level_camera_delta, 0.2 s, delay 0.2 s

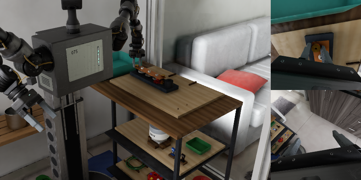R -312 576 936, 68 71 -18, -11 -15 -98, 110. L 13 843 2168, -1 100 4, 95 0 31, 35. Base. Camera 943, 0 44 90, 100 0 0

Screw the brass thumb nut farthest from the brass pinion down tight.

R500500500 L499500501495497499500 B500500500
